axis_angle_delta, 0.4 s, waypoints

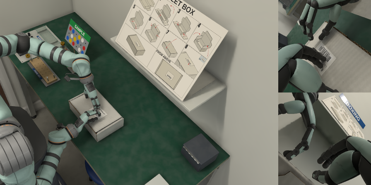R 421 -67 96, 88 -4 -47, 47 -2 88, 15, tips 13 25 104, 18 53 106, 4 53 105. L 451 25 82, 0 7 -100, 1 100 7, 66, tips 13 1 105, 18 -81 105, 4 -74 105. Base. Camera 11 -763 1216, 45 47 -76, 77 -63 6

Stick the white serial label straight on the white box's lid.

right position: 0.1 0.0 0.0; gripper: 1.4; thumb: 0.0 0.0 0.0; index: 0.0 0.0 0.0; middle: 0.0 0.0 0.0
left position: 0.3 0.1 -0.4; rotation: 0.17 0.03 -0.99 4.6; gripper: 6.5; thumb: 0.0 0.0 0.0; index: 0.0 0.6 0.1; middle: 0.0 -0.5 0.1
base: 0.0 0.0 0.0
